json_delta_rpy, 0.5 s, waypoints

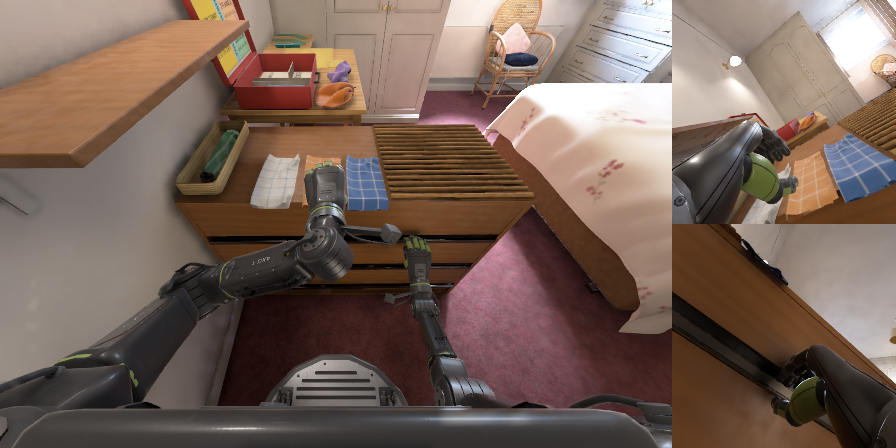R 555 -252 493, 94 0 -34, 34 0 94, 22, tips 15 29 124, 21 65 125, 4 66 126, -12 66 121, -28 68 109. L 489 0 815, 72 -3 -69, -69 -6 -72, 29, tips 15 -25 124, 21 -69 125, 4 -69 125, -13 -70 122, -27 -71 109. Base. Head 0 50. Camera 98 -1 1154, 64 0 -77, 0 -100 0

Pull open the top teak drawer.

{"right": {"position": {"x": 6.9, "y": -0.3, "z": -7.6}, "rotation": {"roll": 0.0, "pitch": -0.3, "yaw": 0.0}, "thumb": {"thumb_x": 0.1, "thumb_y": -0.1, "thumb_z": 0.0}, "index": {"index_x": 0.1, "index_y": -1.4, "index_z": -0.2}, "middle": {"middle_x": 0.0, "middle_y": -0.6, "middle_z": -0.4}, "ring": {"ring_x": 0.0, "ring_y": -0.1, "ring_z": 0.0}, "little": {"little_x": 0.1, "little_y": 0.3, "little_z": 0.0}}, "left": {"position": {"x": -0.8, "y": 0.3, "z": 0.4}, "rotation": {"roll": 0.0, "pitch": -0.1, "yaw": 0.0}, "grip": 0.30, "thumb": {"thumb_x": -0.2, "thumb_y": 0.2, "thumb_z": 0.0}, "index": {"index_x": 0.0, "index_y": -0.1, "index_z": 0.0}, "middle": {"middle_x": 0.0, "middle_y": -0.1, "middle_z": 0.0}, "ring": {"ring_x": 0.0, "ring_y": -0.1, "ring_z": 0.0}, "little": {"little_x": -0.4, "little_y": 0.7, "little_z": 0.0}}, "base": {"forward": 0.1, "left": 0.0, "turn_left": 0.0}, "head": {"pan": -0.1, "tilt": 0.0}}
